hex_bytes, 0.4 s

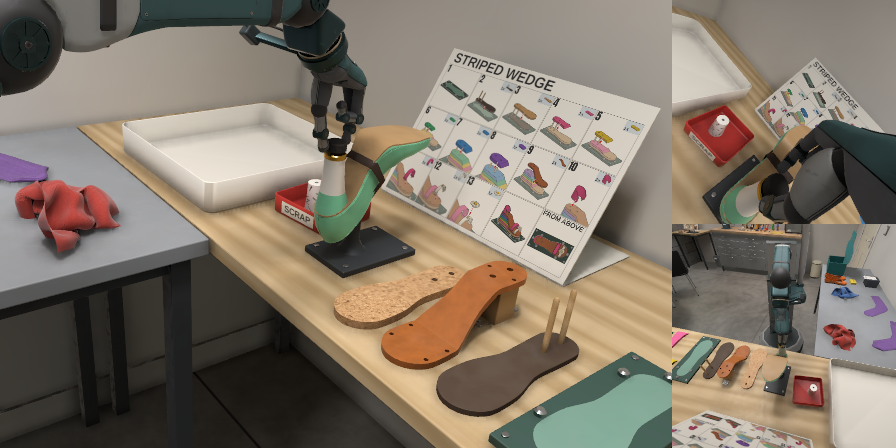R 25 323 946, 0 100 0, 64 0 77, 21, tips 16 22 124, 15 71 126, 7 44 68. Camera 1326, 3 44 90, 100 -8 0

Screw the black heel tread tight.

87B6E780E8038017D3C8D7F47FA8008008008008007FE82E
